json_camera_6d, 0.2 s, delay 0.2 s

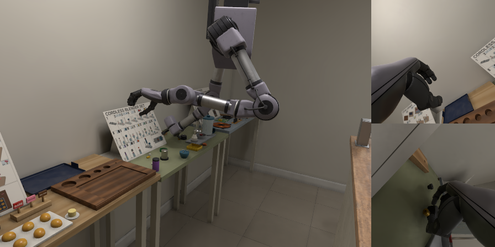R -44 93 1942, 46 72 51, -24 -45 86, 12, tips 15 27 109, 23 65 109, 5 44 74, -11 40 66, -27 38 59. L -204 -65 1170, -70 65 30, 64 75 -14, 40, tips 15 -19 124, 23 -74 125, 5 -75 125, -13 -75 122, -34 -75 109. Base. Camera 1393, 6 -97 -26
{"right": {"position": [-0.044, 0.093, 1.942], "rotation": [-0.855, 0.518, 0.034, -0.241, -0.455, 0.858], "gripper": 0.012, "thumb": [0.015, 0.027, 0.109], "index": [0.023, 0.065, 0.109], "middle": [0.005, 0.044, 0.074], "ring": [-0.011, 0.040, 0.066], "little": [-0.027, 0.038, 0.059]}, "left": {"position": [-0.204, -0.065, 1.170], "rotation": [0.319, -0.094, 0.943, 0.641, 0.754, -0.141], "gripper": 0.040, "thumb": [0.015, -0.019, 0.124], "index": [0.023, -0.074, 0.125], "middle": [0.005, -0.075, 0.125], "ring": [-0.013, -0.075, 0.122], "little": [-0.034, -0.075, 0.109]}, "base": [0.000, 0.000, 0.000]}

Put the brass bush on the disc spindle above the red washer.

{"right": {"position": [-0.039, 0.113, 1.949], "rotation": [-0.856, 0.515, 0.041, -0.232, -0.455, 0.860], "gripper": 0.012, "thumb": [0.015, 0.027, 0.109], "index": [0.022, 0.065, 0.109], "middle": [0.005, 0.044, 0.075], "ring": [-0.012, 0.040, 0.066], "little": [-0.027, 0.037, 0.060]}, "left": {"position": [-0.204, -0.065, 1.170], "rotation": [0.319, -0.094, 0.943, 0.641, 0.755, -0.141], "gripper": 0.040, "thumb": [0.015, -0.019, 0.124], "index": [0.023, -0.074, 0.125], "middle": [0.005, -0.074, 0.125], "ring": [-0.014, -0.075, 0.122], "little": [-0.034, -0.075, 0.110]}, "base": [0.000, 0.000, 0.000]}
